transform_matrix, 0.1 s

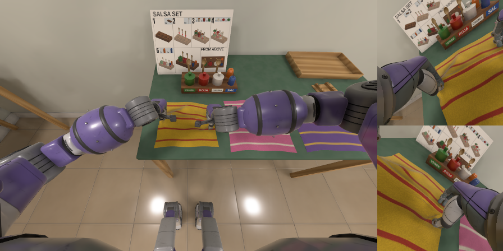R 444 -98 18, 2 0 -100, 100 -2 2, 47, tips 15 16 124, 21 78 126, 4 78 125, -13 78 121. L 450 110 46, 2 0 -100, -100 2 -2, 0, tips 13 -44 122, 17 -51 125, 3 -44 123, -12 -47 121. Base. Head 0 60. Camera 134 0 521, 50 0 -87, 0 -100 0
right matrix: 0.016 1.000 0.022 0.444 1.000 -0.016 -0.003 -0.098 -0.002 0.022 -1.000 0.018; gripper: 0.047; thumb: 0.015 0.016 0.124; index: 0.021 0.078 0.126; middle: 0.004 0.078 0.125; ring: -0.013 0.078 0.121
left matrix: -0.021 -1.000 0.021 0.450 -1.000 0.021 0.002 0.110 -0.003 -0.021 -1.000 0.046; gripper: 0.000; thumb: 0.013 -0.044 0.122; index: 0.017 -0.051 0.125; middle: 0.003 -0.044 0.123; ring: -0.012 -0.047 0.121
base: 0.000 0.000 0.000
head: 0.000 1.048

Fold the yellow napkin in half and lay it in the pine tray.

right matrix: 0.016 1.000 0.022 0.444 1.000 -0.016 -0.002 -0.098 -0.002 0.022 -1.000 0.016; index: 0.021 0.077 0.125; ring: -0.012 0.077 0.122
left thumb: 0.018 -0.063 0.112; index: 0.019 -0.037 0.118; middle: 0.005 -0.039 0.121; ring: -0.012 -0.048 0.121
